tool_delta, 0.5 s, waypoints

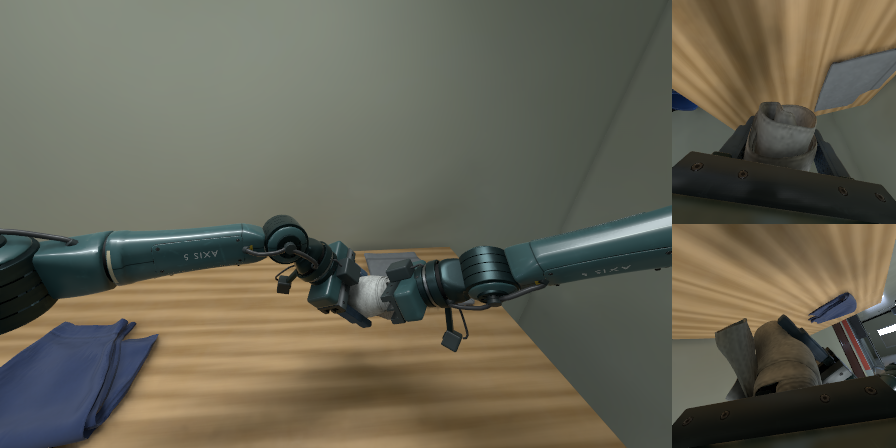R 44 333 345, -77 55 34, -48 -13 -87, 4. L 57 353 359, 64 75 15, 19 -34 92, 69. Base. Head -5 28. Camera 1351, 0 46 89, 100 0 0

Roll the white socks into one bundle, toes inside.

R501500500500500500496 L500501500500500500486 B500500500
